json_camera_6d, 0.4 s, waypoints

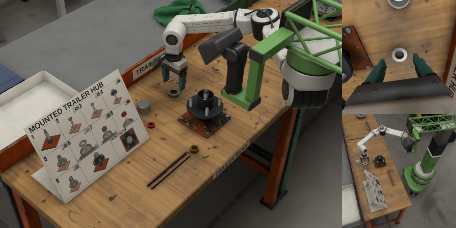R 12 -123 1935, 0 74 67, -75 -44 49, 74. Base. Camera 1280, 0 -74 -68
{"arm": {"position": [0.012, -0.123, 1.935], "rotation": [-0.659, 0.505, -0.557, -0.752, -0.443, 0.488], "gripper": 0.074}, "base": [0.000, 0.000, 0.000]}

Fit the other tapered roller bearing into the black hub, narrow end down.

{"arm": {"position": [0.011, -0.118, 1.942], "rotation": [-0.659, 0.507, -0.556, -0.752, -0.448, 0.484], "gripper": 0.074}, "base": [0.000, 0.000, 0.000]}
